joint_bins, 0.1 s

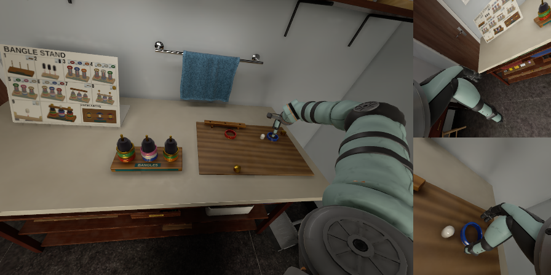R joints 82 99 -111 63 -95 34 -135, 453 -752 56, 0 0 -100, 51 -86 0, 68, tips 13 -1 104, 17 80 106, 4 80 105. L joints -24 84 79 131 134 -112 69, 337 399 306, 0 0 -100, -100 0 0, 81, tips 13 10 103, 18 -89 104, 3 -90 105. Torso joints 161. Base. Head -37 31. Camera 188 -55 520, 55 -51 -66, -58 -80 14

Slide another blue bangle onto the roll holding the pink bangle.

125 126 129 124 134 127 124 216 128 128 128 128 128 128 128 128 128 128 128 128 128 128 128 128 255 128 128 128 128 128 128 128 128 128 128 128 128 128 128 128
